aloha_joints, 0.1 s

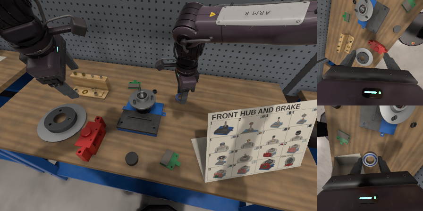R joints 117 18 -119 86 -72 27 -120, 533 -90 226, 0 0 -100, 99 10 -1, 46. L joints 155 52 -123 121 -81 27 -104, 442 232 387, 29 0 -96, -93 -22 -29, 84. Torso joints 797. Base. Head 0 50. Camera 133 0 653, 63 0 -77, 0 -100 0
[2.705, 0.904, -2.149, 2.114, -1.419, 0.470, -1.823, 0.76, 2.043, 0.309, -2.071, 1.495, -1.263, 0.472, -2.100, 0.42, 0.797, 0.000, 0.000, 0.000, -0.001, 0.879]

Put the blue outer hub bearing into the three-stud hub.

[2.705, 0.911, -2.154, 2.111, -1.420, 0.467, -1.832, 0.76, 2.041, 0.300, -2.071, 1.486, -1.265, 0.475, -2.100, 0.33, 0.797, 0.003, 0.015, 0.000, 0.000, 0.879]
